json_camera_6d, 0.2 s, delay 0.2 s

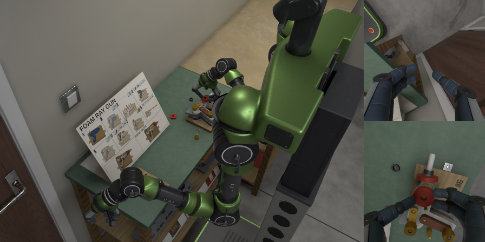R 117 -111 1754, -6 67 74, 97 20 -11, 29, tips 0 -23 129, 12 23 131, -12 23 131. L -284 342 1236, -28 63 72, -89 11 -45, 30, tips 0 24 146, 12 -24 146, -12 -23 146. Base. Camera 1281, 3 -68 -73
{"right": {"position": [0.117, -0.111, 1.754], "rotation": [0.220, -0.717, 0.661, 0.974, 0.201, -0.107], "gripper": 0.029, "thumb": [0.000, -0.023, 0.129], "index": [0.012, 0.023, 0.131], "middle": [-0.012, 0.023, 0.131]}, "left": {"position": [-0.284, 0.342, 1.236], "rotation": [0.366, 0.766, -0.529, -0.886, 0.113, -0.449], "gripper": 0.030, "thumb": [0.000, 0.024, 0.146], "index": [0.012, -0.024, 0.146], "middle": [-0.012, -0.023, 0.146]}, "base": [0.000, 0.000, 0.000]}

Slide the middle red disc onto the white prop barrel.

{"right": {"position": [0.117, -0.111, 1.754], "rotation": [0.220, -0.717, 0.661, 0.974, 0.201, -0.107], "gripper": 0.045, "thumb": [0.000, -0.031, 0.129], "index": [0.012, 0.031, 0.131], "middle": [-0.012, 0.031, 0.131]}, "left": {"position": [-0.284, 0.342, 1.236], "rotation": [0.366, 0.766, -0.528, -0.886, 0.114, -0.449], "gripper": 0.030, "thumb": [0.000, 0.024, 0.146], "index": [0.012, -0.024, 0.147], "middle": [-0.012, -0.023, 0.146]}, "base": [0.000, 0.000, 0.000]}
